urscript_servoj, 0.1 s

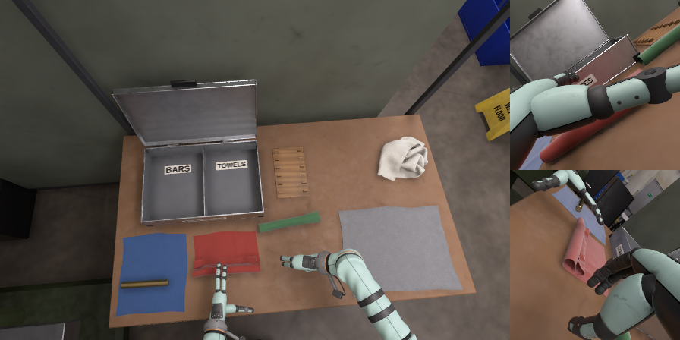R joints 65 61 -58 73 146 -66 -51, 580 -223 917, 7 23 -97, 25 94 24, 40, tips 13 13 104, 18 65 106, 4 65 105. L joints 55 27 -65 108 22 -96 120, 523 -11 881, 43 -20 -88, -90 -7 -42, 81, tips 94 9 53, 23 -120 81, 4 -128 85. Torso joints 237. Base. Camera 549 -97 1891, 34 -3 -94, -8 -100 0
servoj([1.1279, 1.0645, -1.0151, 1.2705, 2.5490, -1.1468, -0.8932]) # right
rq_move(129) # right
set_thumb([0.013, 0.013, 0.104]) # right
set_index([0.018, 0.065, 0.106]) # right
set_middle([0.004, 0.065, 0.105]) # right
servoj([0.9569, 0.4741, -1.1281, 1.8838, 0.3807, -1.6750, 2.0935]) # left
rq_move(0) # left
set_thumb([0.094, 0.009, 0.053]) # left
set_index([0.023, -0.120, 0.081]) # left
set_middle([0.004, -0.128, 0.085]) # left
set_torso([0.237])
set_base([0.000, 0.000, 0.0000])

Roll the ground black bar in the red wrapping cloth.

set_index([0.018, 0.066, 0.105]) # right
servoj([0.9483, 0.4634, -1.1386, 1.8664, 0.3411, -1.6630, 2.1110]) # left
set_thumb([0.099, 0.004, 0.043]) # left
set_middle([0.004, -0.128, 0.086]) # left
set_base([0.000, 0.000, -0.0002])
